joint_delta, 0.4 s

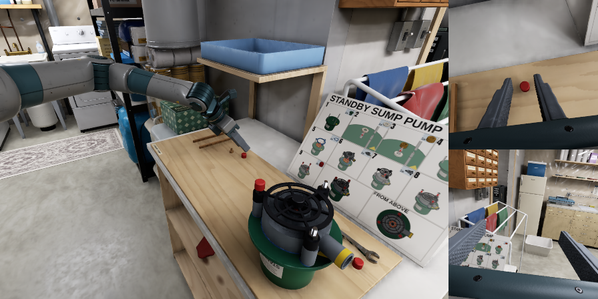R joints 45 75 9 142 -116 72 47, 520 -381 537, 98 19 -7, 18 -98 -3, 128. L joints 81 54 -93 102 -128 58 58, 745 329 66, 60 -3 -80, -4 -100 0, 38. Torso joints 661. Base. Camera 298 -293 491, 44 74 -50, 86 -52 -1

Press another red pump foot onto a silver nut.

L474486498477473482506500 B500500500
